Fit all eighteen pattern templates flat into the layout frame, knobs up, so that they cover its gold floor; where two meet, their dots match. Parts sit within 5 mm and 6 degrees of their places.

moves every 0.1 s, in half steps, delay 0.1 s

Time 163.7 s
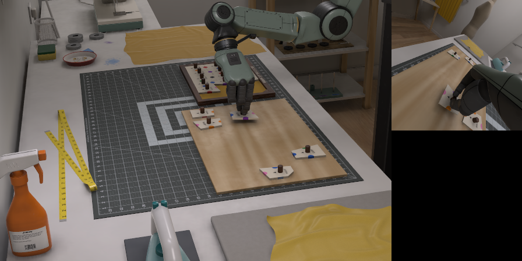C526 R522683671500600500526500403000t520542648i522568650m508553577r487550569e592639717

R498474521500532500500
R499482531500544500500
R497490538500556500500
R497496544500566500500
R495498548500572500500
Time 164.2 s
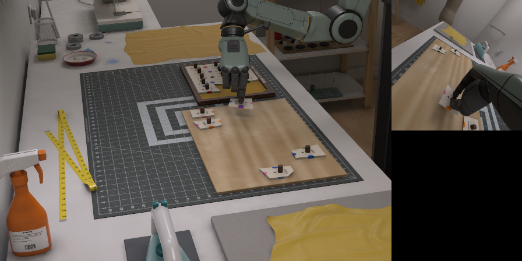C526 R521678680500600500480500402000t520542648i522568650m508554576r487551568e604645722

R496500549500574500500
R495502551501574501500
R495502551501574501500
R495500551501574501500
R495500551503574500500
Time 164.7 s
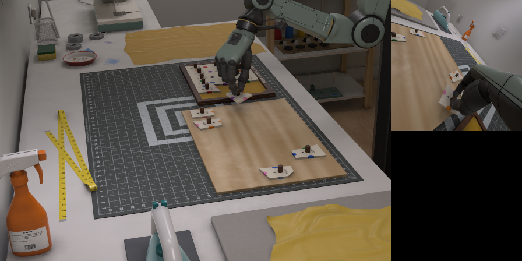C526 R520678694500600499421500439000t519542648i522568650m508554576r487551568e622649725

R495502548503576500500
R495502548501576501500
R493500549501574501500
R493500549503574500500
R495502551503574500500
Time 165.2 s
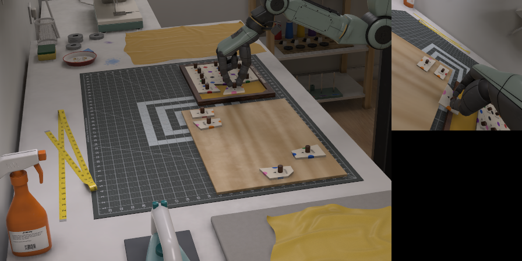C526 R518678708500600499400500507000t519542648i522568650m508554576r487551568e628650725

R495502551503574500500
R493502549501576499500
R493500549503576497500
R495500548503574497500
R494500544503568500500
